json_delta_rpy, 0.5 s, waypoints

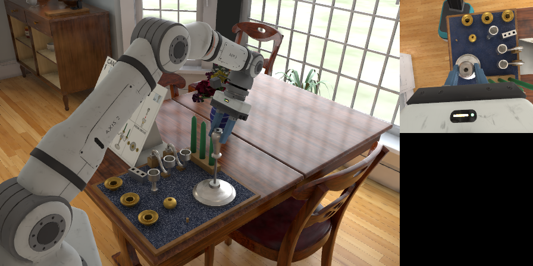R 569 293 223, -42 -12 -90, -27 96 0, 36. Base. Camera 109 -573 787, 37 79 -49, 91 -41 3

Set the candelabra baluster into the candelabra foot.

{"arm": {"position": {"x": -0.2, "y": 0.2, "z": -87.3}, "rotation": {"roll": 0.0, "pitch": -0.1, "yaw": 0.0}, "grip": 0.00}}
